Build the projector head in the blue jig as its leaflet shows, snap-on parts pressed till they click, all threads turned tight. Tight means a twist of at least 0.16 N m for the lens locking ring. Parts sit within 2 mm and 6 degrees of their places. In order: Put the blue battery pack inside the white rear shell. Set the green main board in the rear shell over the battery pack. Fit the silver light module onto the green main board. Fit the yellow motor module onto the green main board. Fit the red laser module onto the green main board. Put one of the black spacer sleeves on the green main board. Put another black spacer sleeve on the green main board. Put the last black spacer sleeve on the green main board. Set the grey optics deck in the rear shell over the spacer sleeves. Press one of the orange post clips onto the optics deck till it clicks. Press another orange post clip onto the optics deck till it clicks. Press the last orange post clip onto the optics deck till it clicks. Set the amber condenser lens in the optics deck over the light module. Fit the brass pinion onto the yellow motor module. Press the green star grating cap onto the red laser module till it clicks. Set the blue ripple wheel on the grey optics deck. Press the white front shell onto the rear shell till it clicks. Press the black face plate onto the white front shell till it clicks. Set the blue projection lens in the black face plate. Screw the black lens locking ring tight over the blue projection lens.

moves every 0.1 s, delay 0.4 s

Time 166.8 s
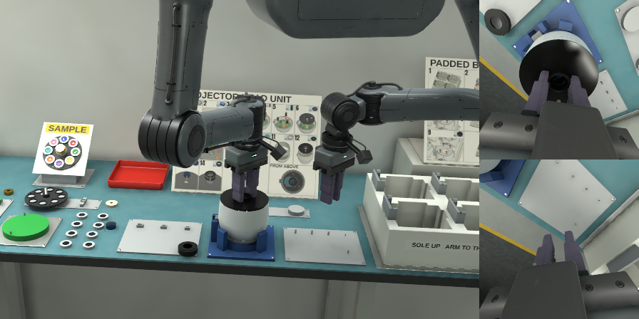C523 R561657561500600500569500572019e641585535 L511662570500600500574500568032e478592488

L499508498
L500505499
L500502500
L500501500
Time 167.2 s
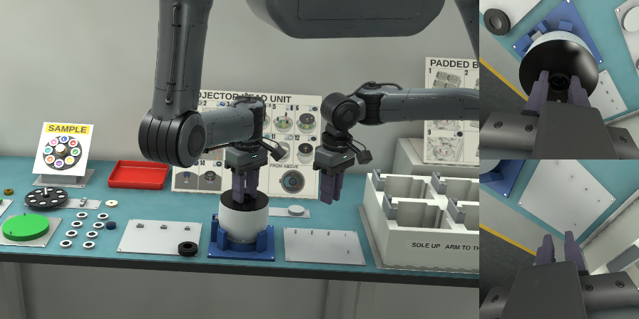C523 R561657561500600500569500572019e641585535 L512662570500600500574500568032e478592488

hold
hold
hold
L500500500500500500510
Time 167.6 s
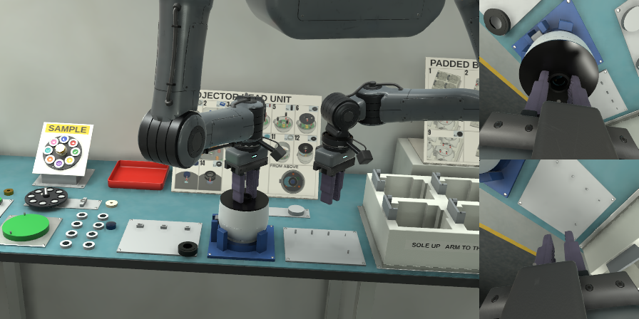C523 R561657561500600500569500572019e641585535 L512662570500600500574500568032e478592488

L500500500500500500508
hold
hold
hold
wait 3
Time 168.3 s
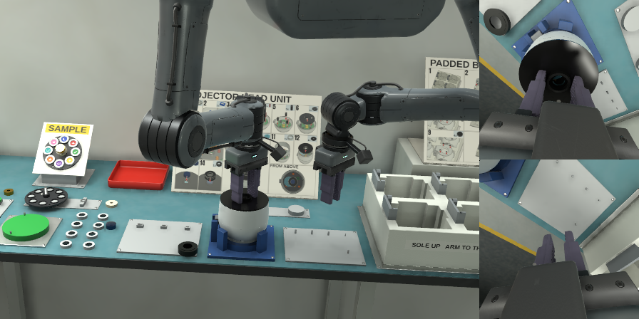C523 R561657561500600500569500572019e641585535 L512662570500600500574500568041e478592488

L498489500
L493480501500498500503
L476485503500493500500
L459495505500489500500
L451503505500487500500
L449509506500486500500
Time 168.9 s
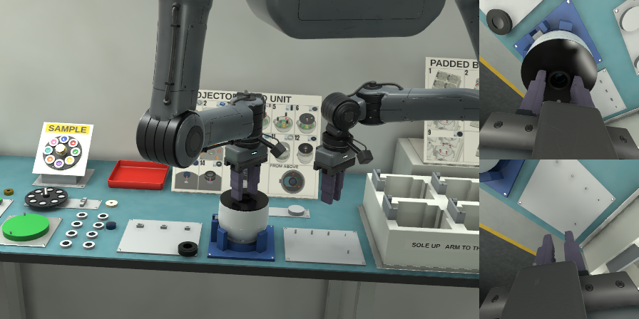C523 R561657561500600500569500572019e641585535 L511659570500600500573500568040e477592488

L449514506500486501500
L449517506500486501500
L449518505500486501500
L449519505500486500500
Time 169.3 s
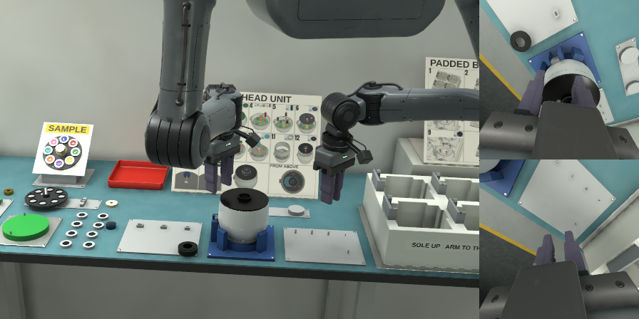C523 R561657561500600500569500572019e641585535 L493658573501600500561499579043e480591485

L449519506500486500500
L450518506500486501500
L450518506500486501500
L450518506500486501500
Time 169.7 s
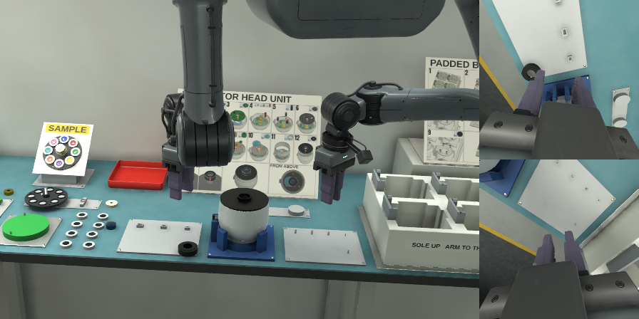C523 R561657561500600500569500572019e641585535 L471665575500600500542500591043e491592489

L451517506500487501500
L453516505500488501500
L463513504500490500500
L474509503500493500500e484499515
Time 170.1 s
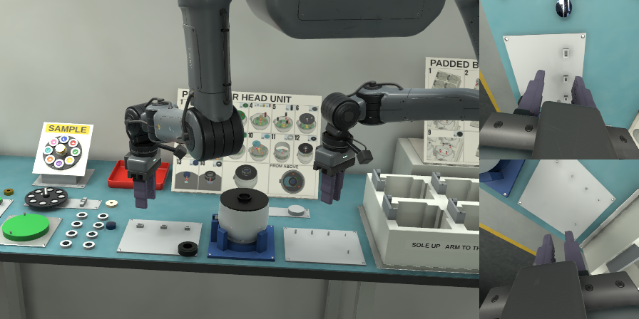C523 R561657561500600500569500572019e641585535 L448673578501600500522500598043e494594503

L487505502500496501500
hold
L501500500
hold
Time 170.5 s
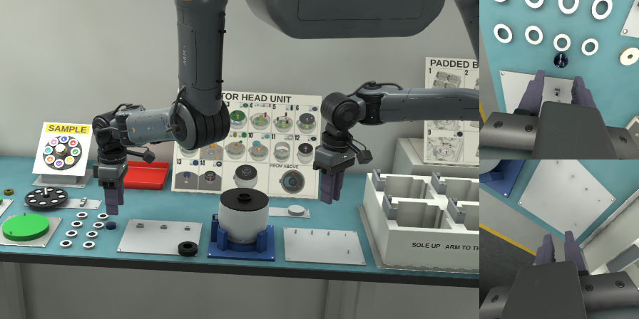C523 R561657561500600500569500572019e641585535 L430680581501600500505500600043e487595517

L500502500
L500511500
L500520500
L500523500
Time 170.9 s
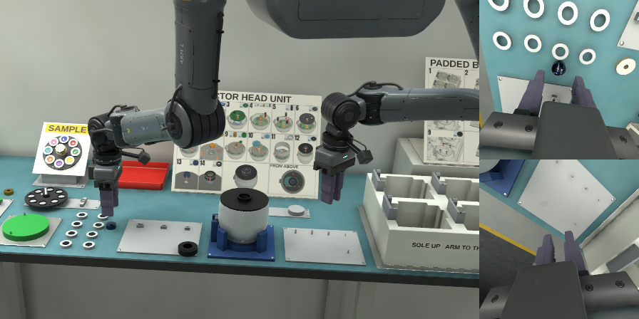C523 R561657561500600500569500572019e641585535 L428681581500600500503500600043e485595518

L500521500
L500512500
hold
hold
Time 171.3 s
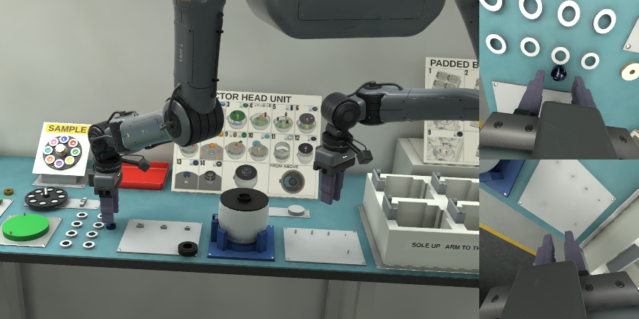C523 R561657561500600500569500572019e641585535 L428687581500600500503500600043e484594520

L501500499500500500478
hold
L500500500
hold
hold
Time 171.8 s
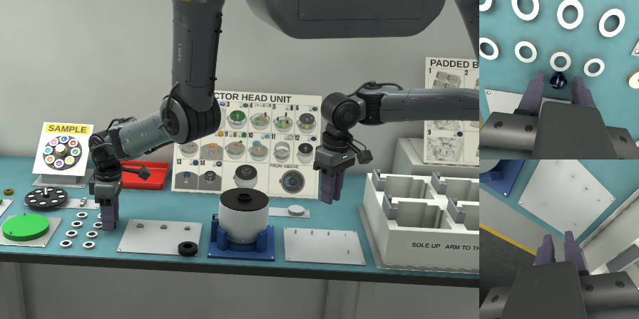C523 R561657561500600500569500572019e641585535 L428691581500600500503500600043e482594523

hold
hold
hold
hold
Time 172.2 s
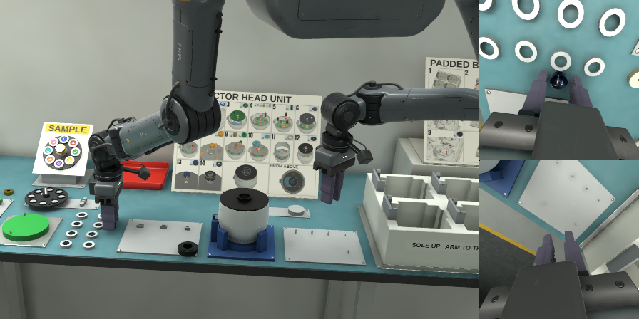C523 R561657561500600500569500572019e641585535 L428691581500600500503500600028e482594522

hold
L503490500
L508479499500502500500
L523475497500506500500
L537476496500510500500
L547477495500513500500
L550478495500514499500
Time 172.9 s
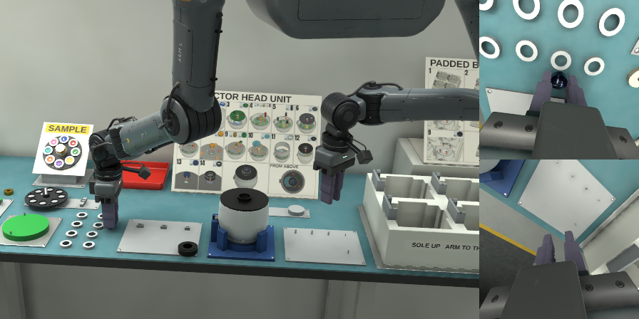C523 R561657561500600500569500572019e641585535 L428689581500600500503500600024e483594521

L550479494499514499500
L550480495499514500500
L550480495500514500500
L550479494500514499500
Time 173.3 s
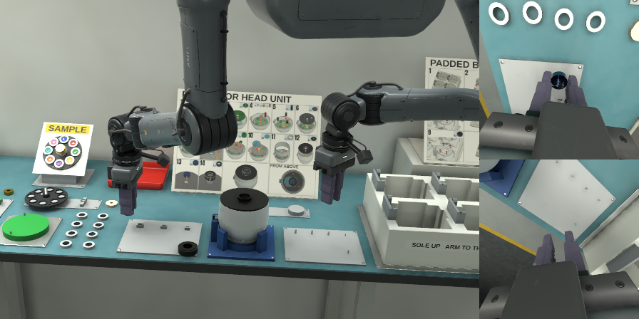C523 R561657561500600500569500572019e641585535 L443678579499600500516500599024e492595509

L550479495500514499500
L550480495500514500500
L550481495500513500500
L550483495500514499500
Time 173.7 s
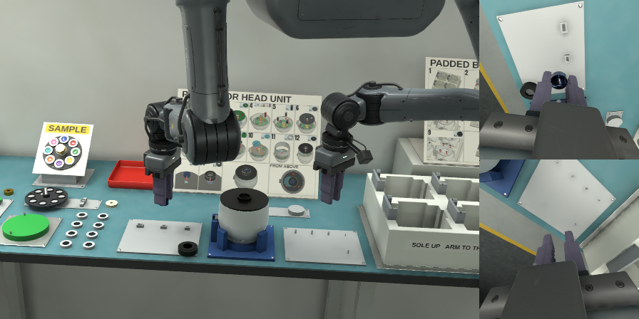C523 R561657561500600500569500572019e641585535 L465669576499600500537500593024e493593494

L551487495500514499500
L549492495500513500500
L539497496500511500500
L528500498500508499500
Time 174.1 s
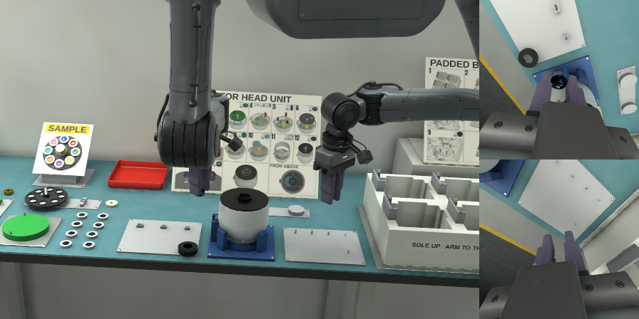C523 R561657561500600500569500572019e641585535 L487660573499600500556500583024e483592485

L515503499499504499500
L504503501
hold
hold
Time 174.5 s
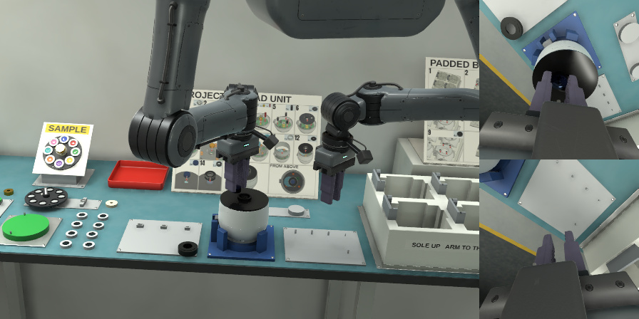C523 R561657561500600500569500572019e641585535 L508656570499600501571500570024e473592488

hold
L500505500
L501508500
L501508500
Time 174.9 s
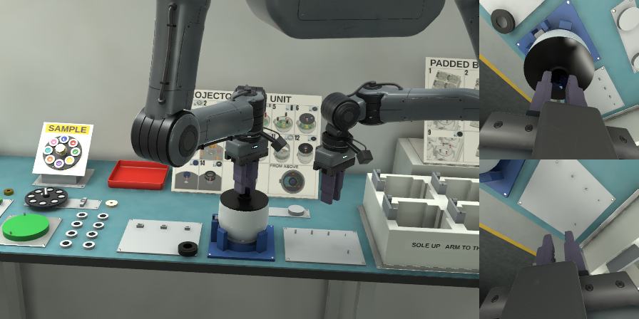C523 R561657561500600500569500572019e641585535 L511657570500600500573500568024e475592489

L500507500
hold
L500501500
hold
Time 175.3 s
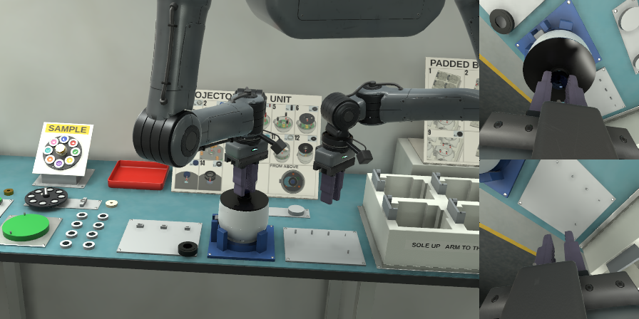C523 R561657561500600500569500572019e641585535 L512659570500600500573500568024e476592489

hold
hold
L500500500500500500510
L500500500500500500508
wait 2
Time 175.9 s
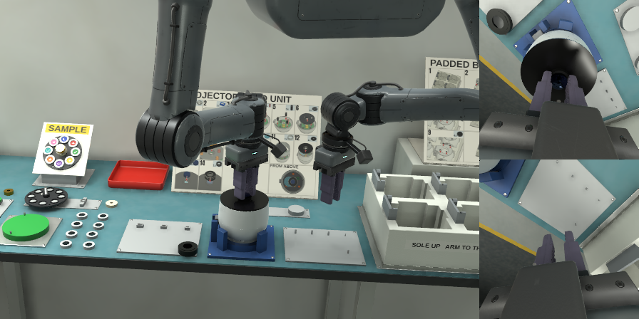C523 R561657561500600500569500572019e641585535 L512661570500600500574500568024e477592489

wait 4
L499489500
L496479498500499500531
L481483491500495500500
L466492483500491500500
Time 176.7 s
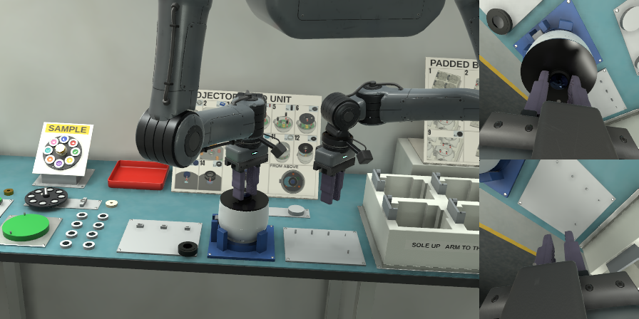C523 R561657561500600500569500572019e641585535 L512661570500600500574500568032e477592489

L457501477500490500500
L455509478500489500500
L461523482500490500500
L469536486500492501500
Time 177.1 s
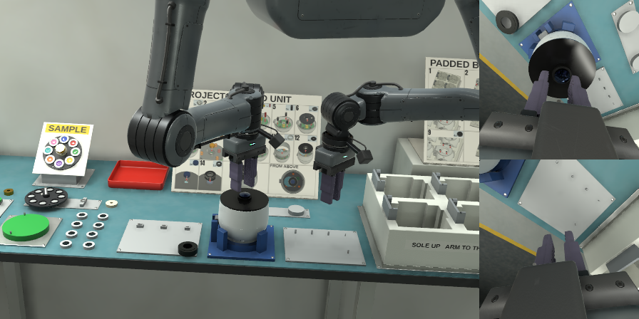C523 R561657561500600500569500572019e641585535 L508654569500600500571500570038e473591487

L477544488500494501500
L481545491500496501500e531500509
L487537493500497500500e518501510
L491526496500498500500e509502508
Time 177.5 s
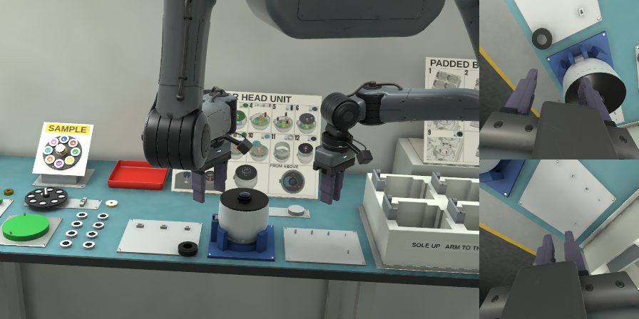C523 R561657561500600500569500572019e641585535 L489659560501600500559500581063e484587473

L495514498
hold
hold
hold
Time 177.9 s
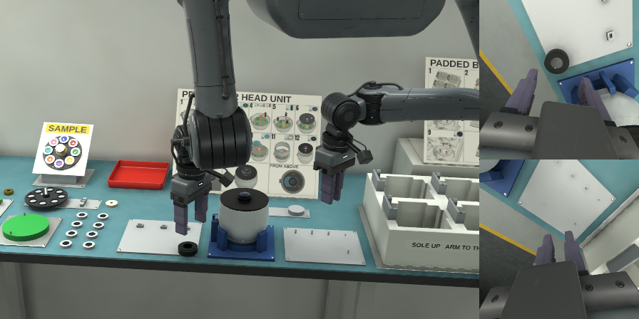C523 R561657561500600500569500572019e641585535 L480678555500600499553500585063e499587476

L501510500
L501521501
L501524501501499500500
L500521501
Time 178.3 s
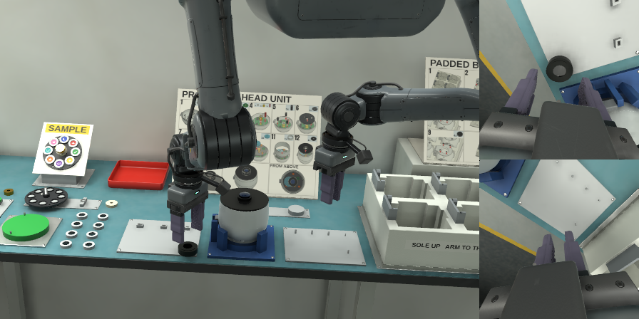C523 R561657561500600500569500572019e641585535 L479680555500600500553500585063e500587476

L500512499500500500500
L500503500
hold
L500500500500500500479
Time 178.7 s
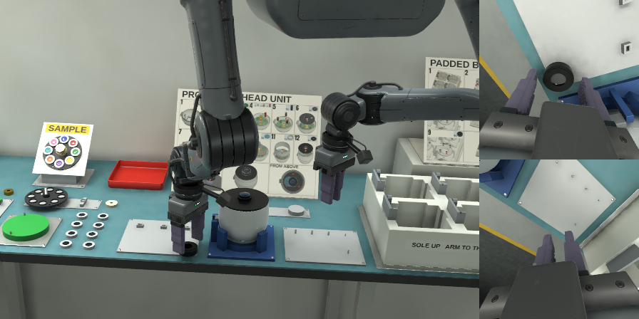C523 R561657561500600500569500572019e641585535 L479689555500600500552500585063e501588480

hold
hold
hold
hold
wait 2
